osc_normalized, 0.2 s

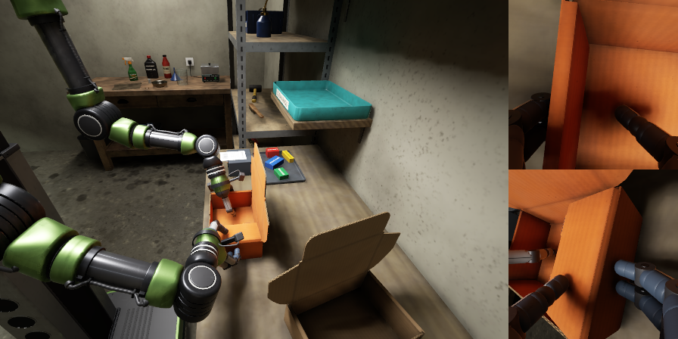R 486 -119 69, 40 61 -68, 27 -79 -55, 46, tips 0 -33 145, 12 30 147, -12 30 147. L 514 81 23, 30 6 -95, -2 -100 -7, 43, tips 0 31 146, 12 -30 147, -12 -30 146. Base. Camera 470 -558 599, 16 82 -55, 98 -18 1

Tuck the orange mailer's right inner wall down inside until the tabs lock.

[0.000, 0.000, 0.000, 0.000, 0.000, 0.000, 0.28, 0.000, 0.002, 0.007, 0.000, 0.000, 0.000, 0.000, 0.000, 0.000, 0.000, 0.000, 0.000, 0.000, 0.000, 0.000, 0.19, 0.000, 0.007, -0.005, 0.000, 0.000, 0.000, 0.000, 0.000, 0.000, 0.000, 0.000, 0.000]
